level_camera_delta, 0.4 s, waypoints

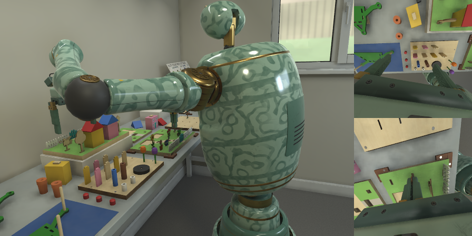R -31 380 1310, 0 100 0, 92 0 -39, 3. L -322 213 791, 0 100 0, 62 0 79, 110. Base. Camera 420, -1 25 97, 100 5 0

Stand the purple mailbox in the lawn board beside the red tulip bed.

R499505500500500500497 L500500500 B500500500
